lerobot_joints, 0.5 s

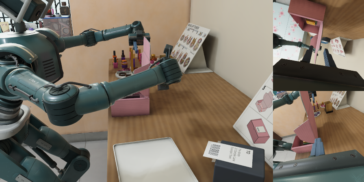R joints 83 51 -75 75 -36 73 -73, 540 -174 970, 0 90 -43, 100 0 1, 0. L joints 86 54 -73 78 145 -76 -69, 522 183 1008, -2 -91 -42, 100 -2 0, 36. Torso joints 265. Base. Camera 386 -1012 1259, 8 93 -36, 99 -10 -3
{"right_j1.pos": 82.9, "right_j2.pos": 51.3, "right_j3.pos": -75.0, "right_j4.pos": 75.1, "right_j5.pos": -36.2, "right_j6.pos": 73.2, "right_j7.pos": -72.7, "right_grip.pos": 0, "left_j1.pos": 86.0, "left_j2.pos": 54.0, "left_j3.pos": -73.4, "left_j4.pos": 78.1, "left_j5.pos": 144.9, "left_j6.pos": -75.9, "left_j7.pos": -68.7, "left_grip.pos": 33, "t1.pos": 264.9, "forward.pos": 0.0, "left.pos": 0.0, "turn_left.pos": 0.0}

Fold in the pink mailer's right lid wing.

{"right_j1.pos": 82.4, "right_j2.pos": 50.7, "right_j3.pos": -75.2, "right_j4.pos": 76.8, "right_j5.pos": -36.9, "right_j6.pos": 71.0, "right_j7.pos": -71.9, "right_grip.pos": 2, "left_j1.pos": 85.0, "left_j2.pos": 49.2, "left_j3.pos": -76.6, "left_j4.pos": 84.2, "left_j5.pos": 142.4, "left_j6.pos": -64.8, "left_j7.pos": -65.5, "left_grip.pos": 13, "t1.pos": 263.5, "forward.pos": -0.1, "left.pos": 0.0, "turn_left.pos": 0.0}
